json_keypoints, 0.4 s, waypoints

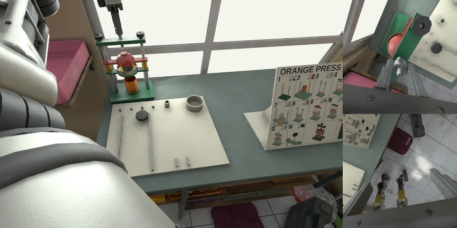R 505 -211 407, 0 0 -100, 0 -100 0, 110. L 443 617 311, 0 0 -100, -43 -90 0, 26. Base. Head 41 48. Camera 99 52 540, 50 44 -74, 66 -75 0
{"right": {"points": [504.6, -211.3, 526.6, 504.9, -146.0, 406.8, 504.9, -276.0, 406.4]}, "left": {"points": [442.9, 617.0, 431.1, 432.9, 596.6, 311.0, 452.5, 637.9, 311.1]}, "base": [0.0, 0.0, 0.000], "head": [0.722, 0.837]}

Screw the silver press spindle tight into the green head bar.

{"right": {"points": [504.8, -211.2, 526.9, 505.0, -145.9, 407.1, 505.1, -275.8, 406.7]}, "left": {"points": [441.9, 616.3, 429.8, 425.3, 612.0, 309.8, 458.7, 621.4, 309.9]}}
